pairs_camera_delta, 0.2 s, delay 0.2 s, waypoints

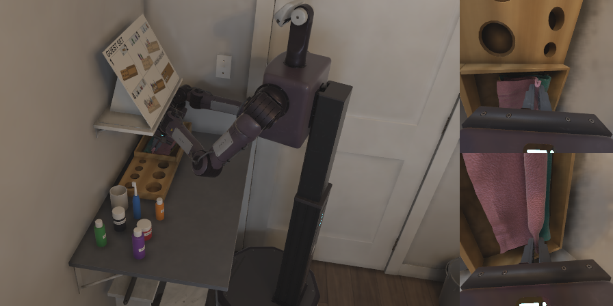R -310 -149 2083, -48 61 64, -87 -44 -23, 8. L -337 -26 1908, -48 61 64, -87 -44 -23, 7. Base. Camera 1160, 7 -82 -57

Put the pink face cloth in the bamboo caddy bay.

R: position x=-15 y=+5 z=+5 rotation rx=-1.0 ry=+1.5 rz=-1.7 grip=-1 | L: position x=-14 y=+5 z=+5 rotation rx=-0.8 ry=+1.5 rz=-1.7 grip=-4 | base forward=+0 left=+0 turn_left=+0.0
